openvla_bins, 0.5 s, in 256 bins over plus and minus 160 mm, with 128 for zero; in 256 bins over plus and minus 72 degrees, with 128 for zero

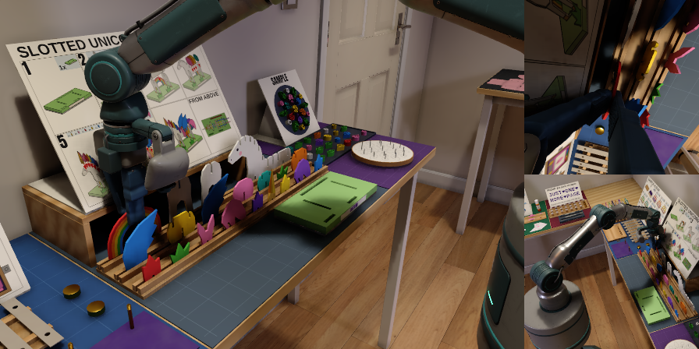R -224 70 774, -4 90 44, 80 29 -53, 3. Base. Camera 471, 0 -91 -41

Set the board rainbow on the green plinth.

138 75 111 128 128 127 1 128 128 128
